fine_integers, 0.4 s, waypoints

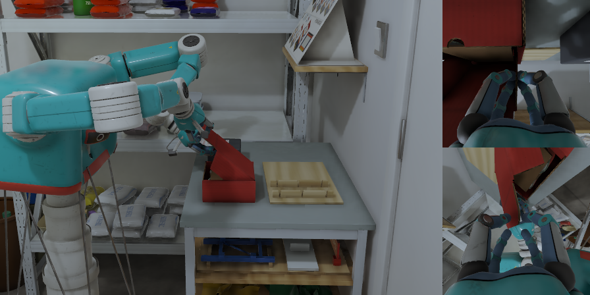R 420 7 203, 21 72 -66, -97 21 -7, 28, tips 0 -21 124, 21 0 123, 0 21 123, -21 0 123. L 455 121 110, 83 5 -56, -43 69 -58, 3, tips 0 9 122, 7 0 123, 0 -7 123, -9 0 123. Base. Camera 620 -1367 608, -9 95 -31, 100 10 0
41959,670,20252,-15172,18194,6040,2836,0,-2073,12364,2143,0,12345,0,2103,12320,-2144,0,12312,45453,12133,10966,-8872,20068,-4033,292,0,928,12223,727,0,12258,0,-703,12262,-916,0,12278,0,0,0

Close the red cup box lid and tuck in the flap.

43620,1628,18778,-15170,18194,6033,1359,0,-1285,12186,1331,0,12122,0,1363,12146,-1396,0,12138,45458,12130,10960,-8879,20070,-4037,43,0,116,11770,-457,0,11507,0,688,11385,97,0,11764,24,0,4
